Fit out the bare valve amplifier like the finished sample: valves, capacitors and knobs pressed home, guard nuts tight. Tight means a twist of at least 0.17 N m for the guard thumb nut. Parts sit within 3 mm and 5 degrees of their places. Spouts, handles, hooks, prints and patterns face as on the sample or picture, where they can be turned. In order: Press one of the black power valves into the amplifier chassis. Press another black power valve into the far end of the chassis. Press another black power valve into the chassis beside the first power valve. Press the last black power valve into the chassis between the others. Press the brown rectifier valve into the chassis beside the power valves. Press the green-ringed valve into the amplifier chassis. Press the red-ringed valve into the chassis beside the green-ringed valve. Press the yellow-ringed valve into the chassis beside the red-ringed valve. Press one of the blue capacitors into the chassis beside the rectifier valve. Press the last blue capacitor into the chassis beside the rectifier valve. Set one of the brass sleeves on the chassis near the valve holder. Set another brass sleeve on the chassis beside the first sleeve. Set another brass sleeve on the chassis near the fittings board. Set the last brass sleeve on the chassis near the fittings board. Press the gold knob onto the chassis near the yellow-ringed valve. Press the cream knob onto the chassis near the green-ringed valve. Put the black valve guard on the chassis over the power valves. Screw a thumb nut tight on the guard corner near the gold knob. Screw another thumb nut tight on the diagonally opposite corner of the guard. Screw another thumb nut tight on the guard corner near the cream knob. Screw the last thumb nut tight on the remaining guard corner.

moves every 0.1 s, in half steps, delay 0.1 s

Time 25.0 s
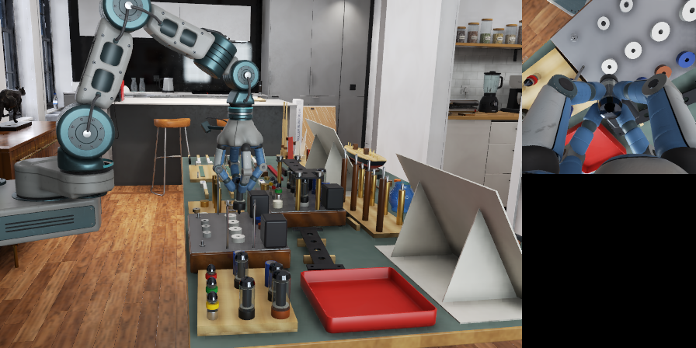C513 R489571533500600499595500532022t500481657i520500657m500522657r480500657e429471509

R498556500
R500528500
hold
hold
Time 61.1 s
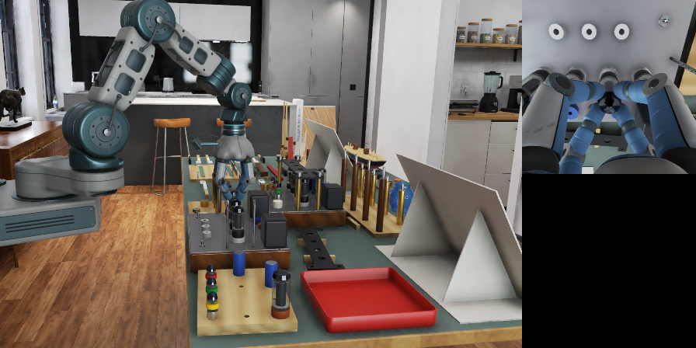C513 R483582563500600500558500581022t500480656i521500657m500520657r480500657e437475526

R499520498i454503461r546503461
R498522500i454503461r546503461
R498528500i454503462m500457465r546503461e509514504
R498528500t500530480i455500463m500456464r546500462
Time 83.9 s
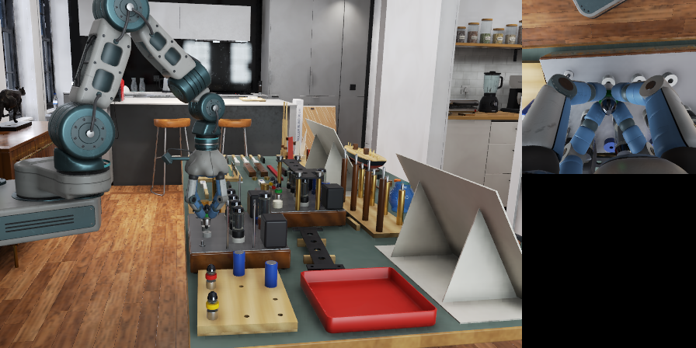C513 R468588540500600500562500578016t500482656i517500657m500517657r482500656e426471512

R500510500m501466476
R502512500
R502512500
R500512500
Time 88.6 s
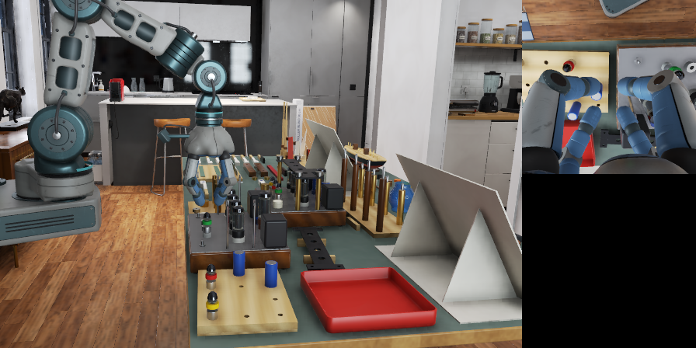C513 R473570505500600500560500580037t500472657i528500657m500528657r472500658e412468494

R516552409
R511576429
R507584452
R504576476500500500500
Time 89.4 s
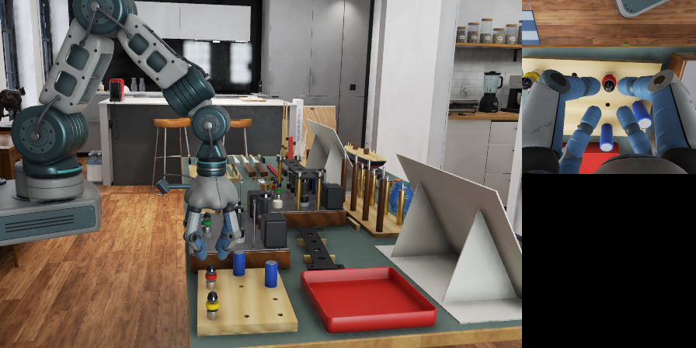C513 R476592485499600500559500581037t500472657i528500657m500528657r472500658e426474487

hold
R500518502
R500536502
R500548502498500500500
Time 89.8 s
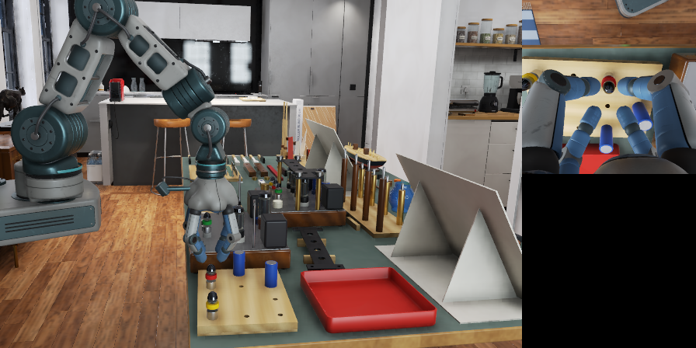C513 R476594485500600500559500581037t500472657i528500657m500528657r472500658e427475488

R500548500
R500540500
R500528500
R500514500
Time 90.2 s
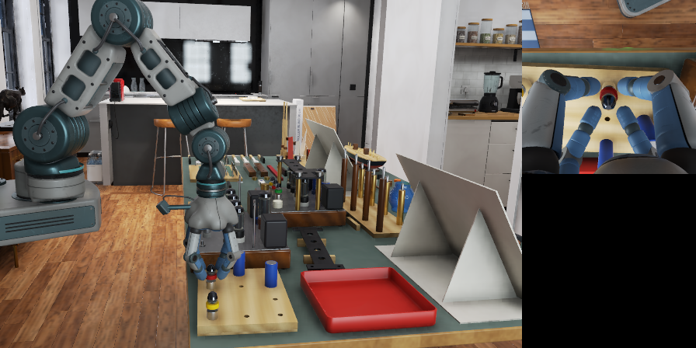C513 R476603485500600499559501581037t500472657i528500657m500528657r472500658e434479488

hold
hold
Rt500505500i495500500m500496500r505500500
hold
Rt500505500i495500500m500496500r505500500
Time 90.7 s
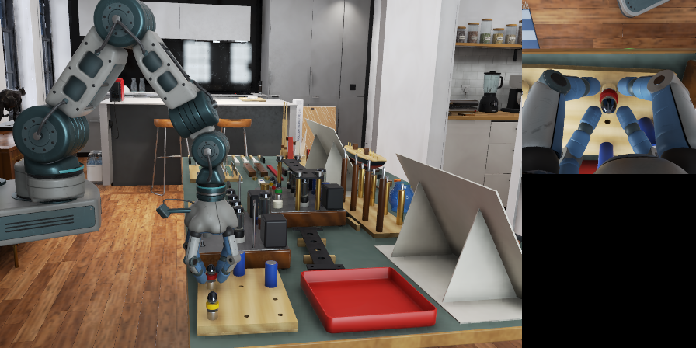C513 R476604485500600499559500581035t500473657i527500657m500527657r473500658e435480488

Rt500505500i495500500m500496500r505500500
Rt500505500i495500500m500496500r505500500
Rt500505500i495500500m500496500r505500500
Rt500505500i495500500m500496500r505500500
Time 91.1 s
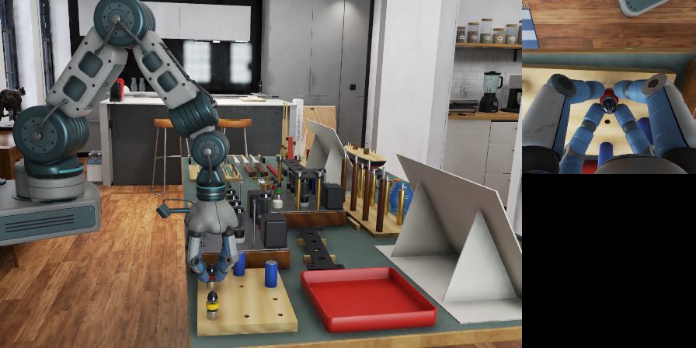C513 R476604485500600499559500581023t500480657i521500658m500522657r479500658e435480488

Rt500506498i491500496m500492497r509500496
Rt500518489i472500482m500473484r528500482
Rt500529479i458500466m500459468r542500466
Rt500531477i454500460m500455462r546500460
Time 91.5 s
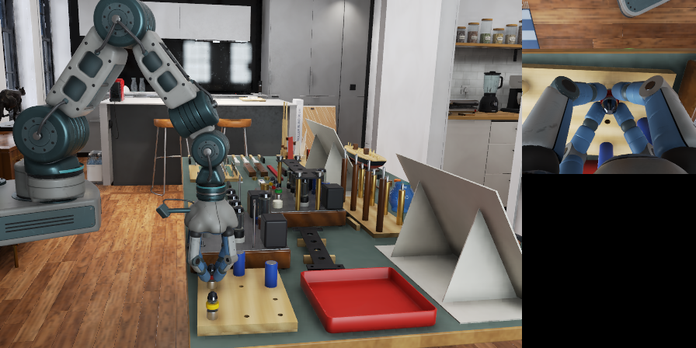C513 R476604485500600499559501581017t500483657i518500657m500519657r482500657e435480488

Ri455500461r545500461
hold
Rt500529479
hold
R500496500
R500476500
R500452502e459480498
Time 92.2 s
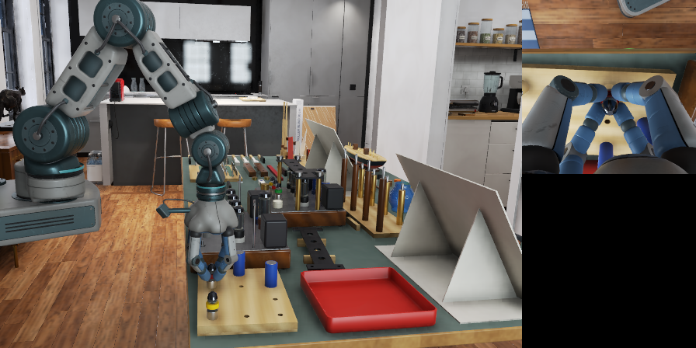C513 R476604485500600499559500581016t500484656i517500657m500519657r483500657e435479488

R499424504
R498404510
R497400528
R493406548
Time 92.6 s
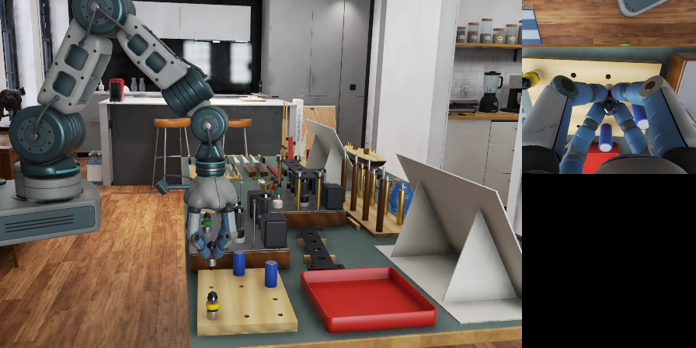C513 R476589486500600499559500581016t500484656i517500657m500519657r483500657e424474488

R489424571
R487444589
R486466602
R485480607
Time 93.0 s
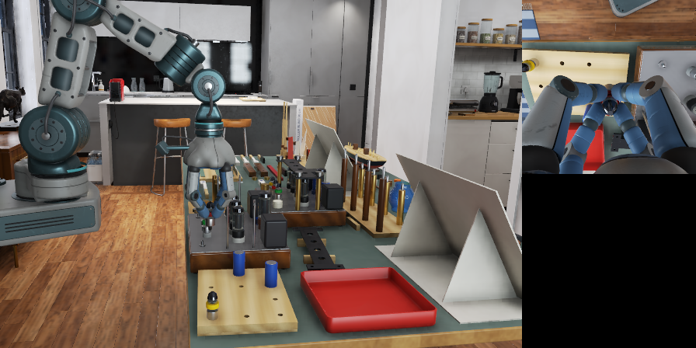C513 R474573500501600499559500581016t500484656i517500657m500519657r483500657e413469493

R484488609
R484490609
R484492609502498500500
R485496607
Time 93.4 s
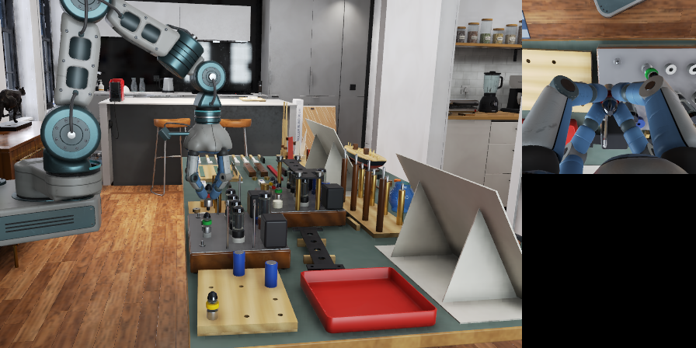C513 R470570523500600499559501581016t500484656i517500657m500519657r483500657e413468499

R483512605
R484530599
R487558579
R493576556e548522550
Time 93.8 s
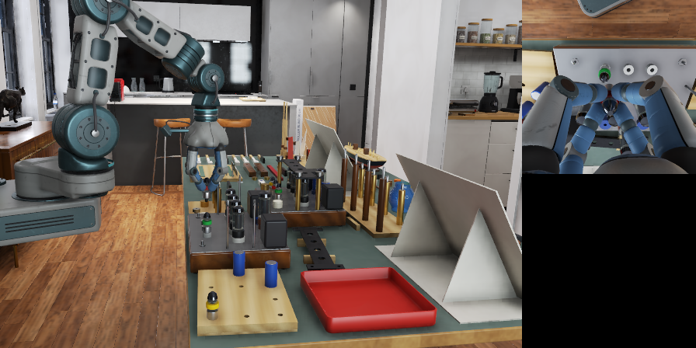C513 R467572545500600499558501581016t500484656i517500657m500519657r483500657e419468508

R495574530e542524541
R498556510t500529480
R500530502
hold
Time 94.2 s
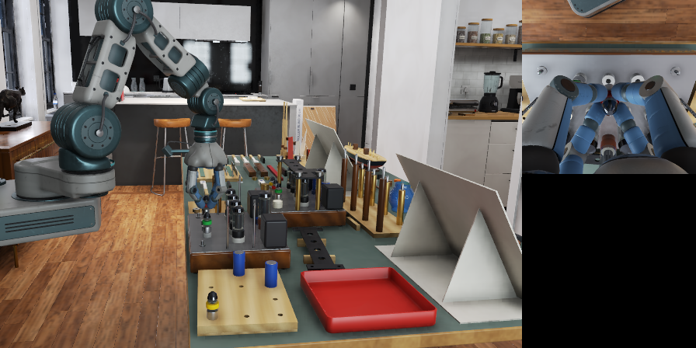C513 R466586553500600499558501581016t500484656i517500657m500519657r483500657e427472518

hold
R500500498
hold
R500508498
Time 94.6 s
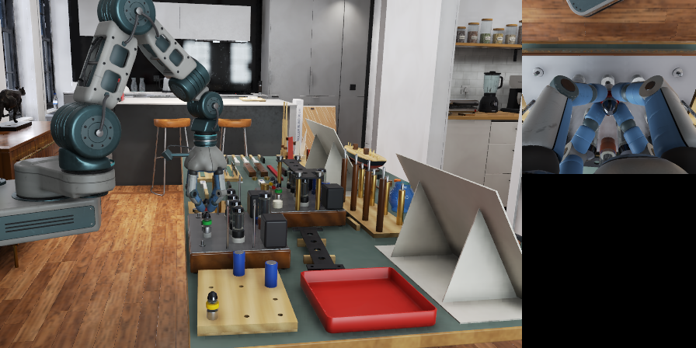C513 R466588553500600500558500581016t500484656i517500657m500519657r483500657e428472518

R501514496
R501516496
R500512498
R500512500
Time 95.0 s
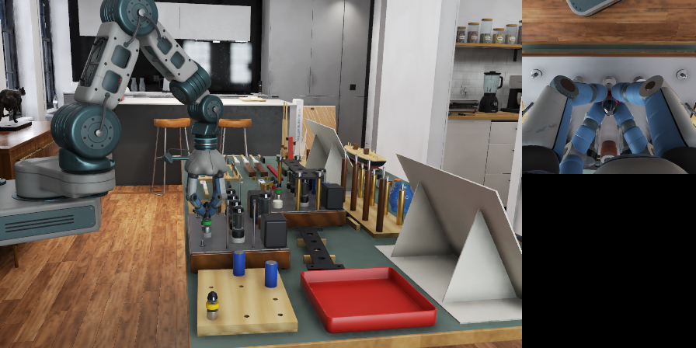C513 R466590552500600500558500581016t500484656i517500657m500519657r483500657e429473519

R500516500
R500520498t500528481i455501461m500456462r545501461
R500520498
R500526498
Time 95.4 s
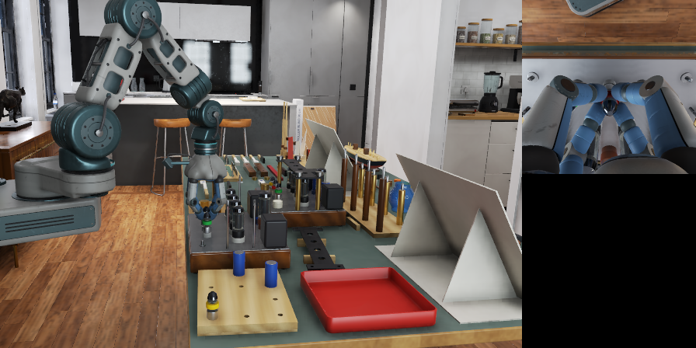C513 R466593552500600500558500581016t500484656i517500657m500519656r483500657e430474520

R500534498t500530479m500456464
hold
hold
R502522499
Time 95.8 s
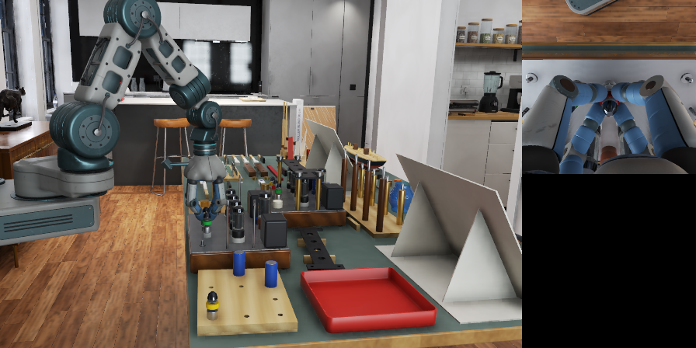C513 R466593552501600500558499581016t500484656i517500657m500518656r483500657e431474521

R502512499
R502508499
R502504500
hold
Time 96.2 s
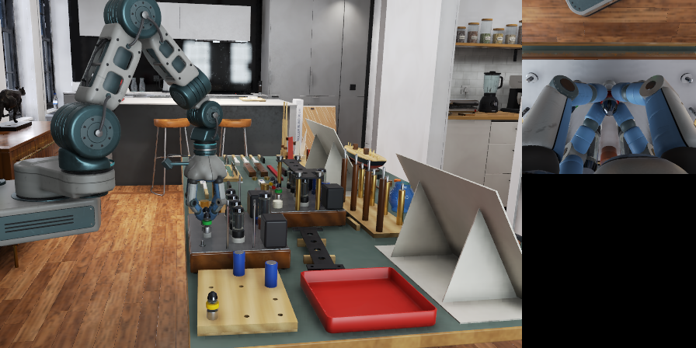C513 R466593552500600500558500581016t500484656i517500657m500518656r483500657e431474520

hold
R502502500
R502498500
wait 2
Rt500523485i464500474m500465475r536500474
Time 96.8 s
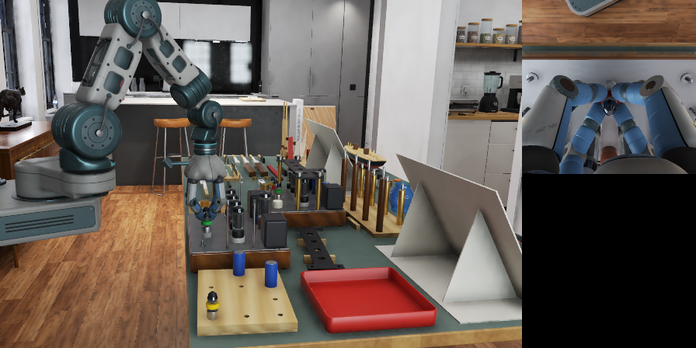C513 R466593552500600500558500581017t500483656i518500657m500519656r482500657e430474520

Rt500508496i486500493m500487493r514500493
Rt500499500i501500500m500501500r499500500
Rt500497500i503500500m500503500r497500500
Rt500496500i504500500m500504500r496500500
hold
Rm500501500
Rt500499500i502500500m500501500r497500500
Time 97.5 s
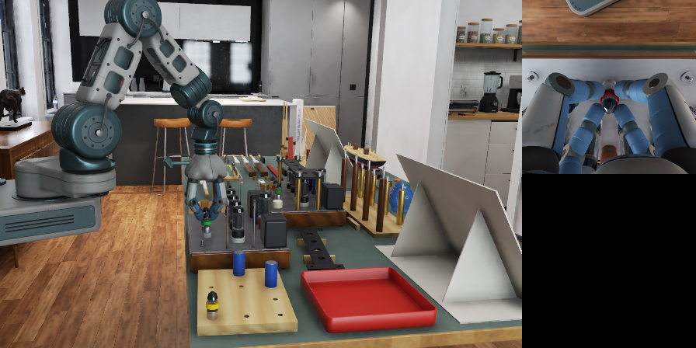C513 R466593552500600500558500581026t500479656i523500657m500523657r478500657e430473520

Rt500498501i502500500
Rt500497501i502500500m500502501
Rr498500500
hold
Rt500499500
R500496500t500497500i503500500m500503500r497500500
R500472500
R500444498
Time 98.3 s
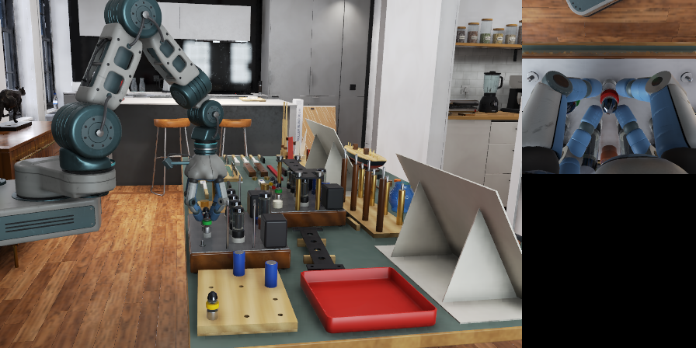C513 R466593552500600500558500581032t500474657i525500657m500525657r474500657e430473520

R500420492
R503408480
R506416456
R510434432
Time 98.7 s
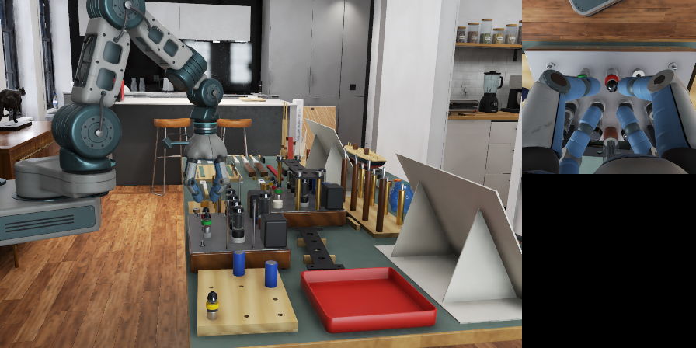C513 R466577551501600500558500582036t500473657i528500657m500528657r472500657e422469512

R513462413
R516486401
R515506395
R515516395
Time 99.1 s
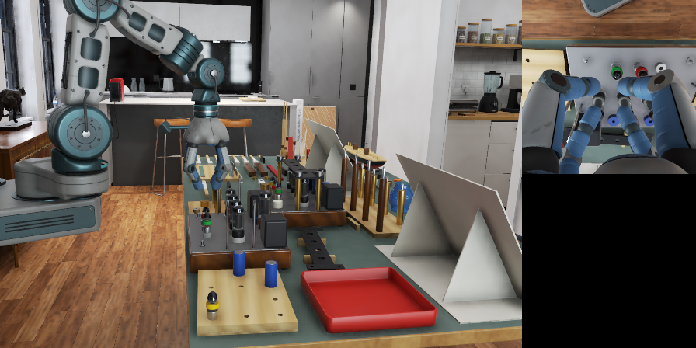C513 R469568533500600500558500582036t500472657i528500657m500528657r472500657e414467502

R515518397
R515518397
R515518397
R515518397
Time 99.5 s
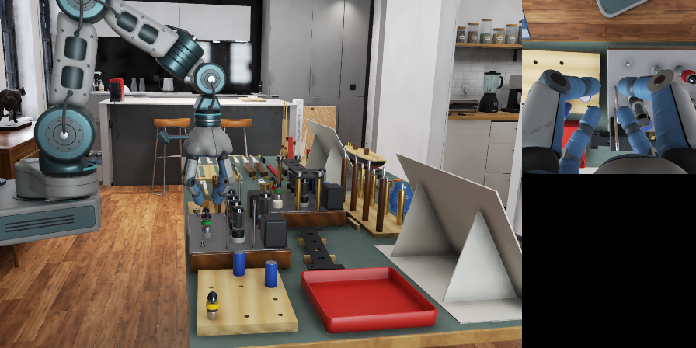C513 R472571511500600500558500581036t500472657i528500657m500528657r472500657e412468496

R515518397498502500500
R515518397e515512464
R516518397
R515518397
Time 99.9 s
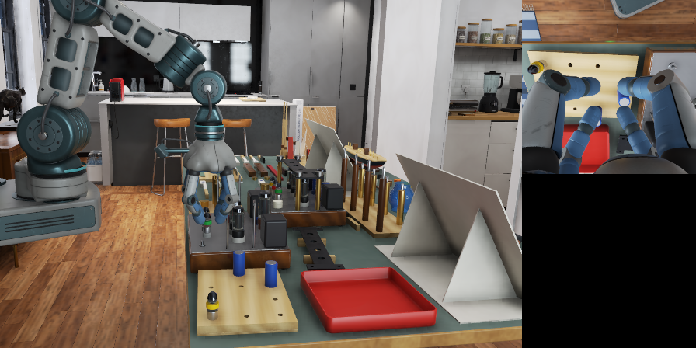C513 R475575489500600500559500581036t500472657i528500657m500528657r472500657e415470489

R516522397
R514526398
R513538404
R512548415
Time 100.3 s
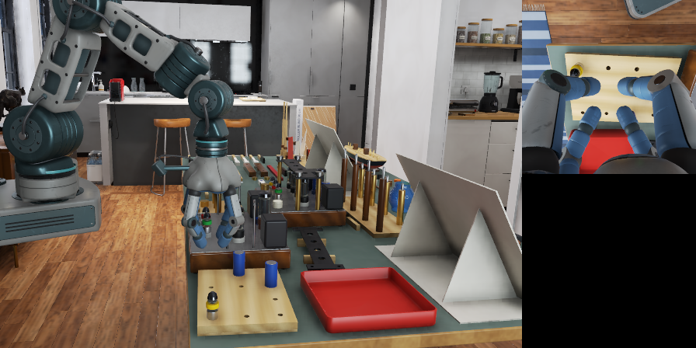C513 R478580467500600500558500581036t500472657i528500657m500528657r472500657e421473481

R510554443
R505550470
R502530490
R500510498
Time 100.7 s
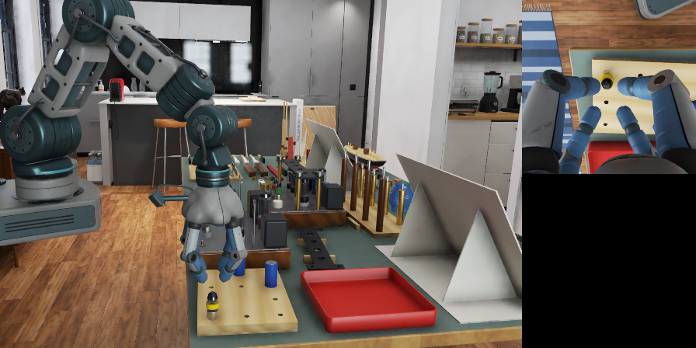C513 R480591454500600500559500581036t500472657i528500657m500528657r472500657e428479473

hold
hold
hold
hold
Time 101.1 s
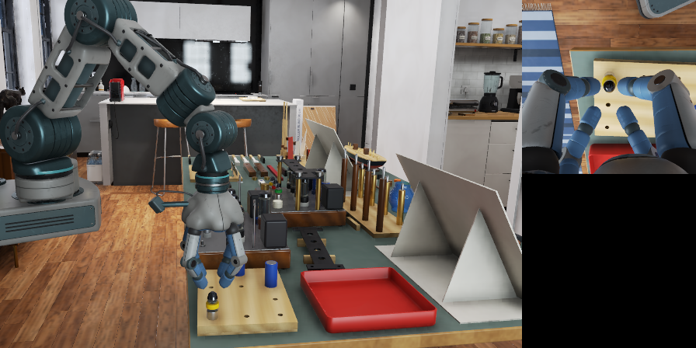C513 R480592453500600500559500581036t500472657i528500657m500528657r472500657e428480473

R500516500
R500534500
R500546502
R501546502
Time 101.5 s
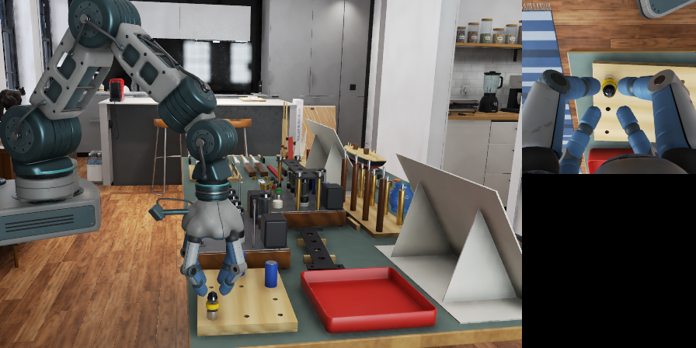C513 R480597453500600500559500581036t500472657i528500657m500528657r472500657e430481473

R500538500
R500528500
R500516500
hold
